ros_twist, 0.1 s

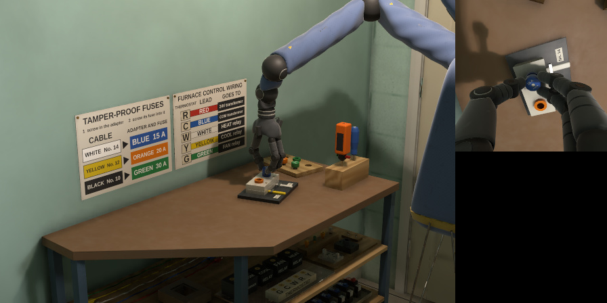R 760 82 81, 0 0 -100, -100 1 0, 19, tips 0 -21 176, 15 21 178, -15 22 178. Camera -669 1781 808, 66 -69 -29, -73 -69 -1

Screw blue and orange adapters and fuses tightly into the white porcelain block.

twist: {linear: {x: 0.001, y: -0.009, z: -0.002}, angular: {x: 0.00, y: -0.01, z: -1.88}}
gripper: {position: 0.005}
thumb: {thumb_x: 0.000, thumb_y: 0.000, thumb_z: 0.000}
index: {index_x: 0.000, index_y: 0.000, index_z: 0.000}
middle: {middle_x: 0.000, middle_y: 0.000, middle_z: 0.000}
